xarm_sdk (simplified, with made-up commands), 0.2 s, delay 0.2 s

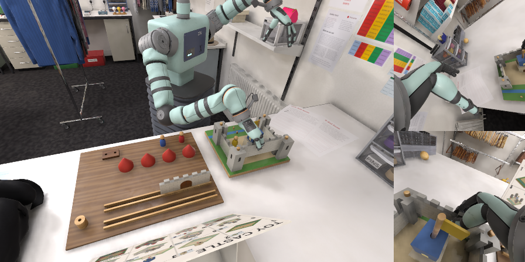R 571 -284 1074, 28 34 -90, 77 -64 0, 6, tips 13 30 104, 18 48 106, 4 50 105. L 468 -6 1354, 0 0 -100, -100 0 0, 81, tips 13 10 103, 18 -89 104, 3 -90 105. Base. Camera 666 -845 1567, -42 64 -65, 82 58 4
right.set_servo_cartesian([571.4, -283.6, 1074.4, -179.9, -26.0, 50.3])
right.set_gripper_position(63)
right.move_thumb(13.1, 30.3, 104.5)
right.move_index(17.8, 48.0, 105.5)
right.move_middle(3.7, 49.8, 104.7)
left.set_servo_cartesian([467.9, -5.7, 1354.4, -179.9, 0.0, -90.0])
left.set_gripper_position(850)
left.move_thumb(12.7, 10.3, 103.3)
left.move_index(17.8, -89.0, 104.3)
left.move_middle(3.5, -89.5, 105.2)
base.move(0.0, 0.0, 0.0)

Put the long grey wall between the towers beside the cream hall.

right.set_servo_cartesian([570.8, -284.2, 1033.7, -180.0, -26.0, 50.4])
right.set_gripper_position(0)
right.move_thumb(15.6, 39.5, 101.5)
right.move_index(17.5, 40.7, 102.5)
right.move_middle(3.9, 47.6, 103.8)
left.set_servo_cartesian([467.9, -5.7, 1354.4, -179.9, 0.1, -90.0])
base.move(0.1, -0.1, 0.0)
